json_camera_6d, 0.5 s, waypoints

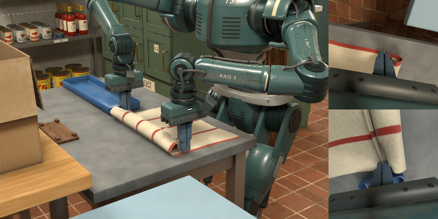R -120 4 1433, 3 94 34, -84 20 -50, 2. L 53 92 1179, 3 94 35, -85 21 -49, 2. Base. Camera 517, -2 -94 -35
{"right": {"position": [-0.120, 0.004, 1.433], "rotation": [0.537, 0.274, -0.798, -0.843, 0.202, -0.498], "gripper": 0.002}, "left": {"position": [0.053, 0.092, 1.179], "rotation": [0.532, 0.278, -0.800, -0.846, 0.210, -0.490], "gripper": 0.002}, "base": [0.000, 0.000, 0.000]}

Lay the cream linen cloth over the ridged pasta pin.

{"right": {"position": [-0.159, 0.015, 1.411], "rotation": [0.537, 0.277, -0.796, -0.843, 0.202, -0.499], "gripper": 0.000}, "left": {"position": [0.015, 0.104, 1.157], "rotation": [0.534, 0.273, -0.800, -0.845, 0.207, -0.493], "gripper": 0.000}, "base": [0.000, 0.000, 0.000]}
